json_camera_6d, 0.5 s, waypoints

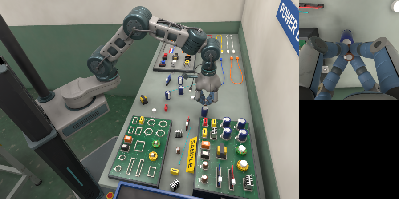R 262 4 887, 13 72 68, 86 -42 28, 11, tips 0 -15 156, 14 0 156, 0 15 156, -15 0 156. Base. Camera 1531, -12 -73 -68
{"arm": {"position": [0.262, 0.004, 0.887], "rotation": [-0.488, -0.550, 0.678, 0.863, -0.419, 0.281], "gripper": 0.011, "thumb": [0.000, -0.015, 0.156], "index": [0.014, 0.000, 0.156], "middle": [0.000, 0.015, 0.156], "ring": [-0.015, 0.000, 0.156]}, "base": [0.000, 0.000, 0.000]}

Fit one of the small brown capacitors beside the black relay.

{"arm": {"position": [0.127, 0.067, 0.836], "rotation": [0.058, -0.683, 0.728, 0.991, -0.051, -0.127], "gripper": 0.000, "thumb": [0.000, 0.010, 0.139], "index": [-0.025, 0.000, 0.124], "middle": [0.000, -0.024, 0.124], "ring": [0.023, 0.000, 0.125]}, "base": [0.000, 0.000, 0.000]}
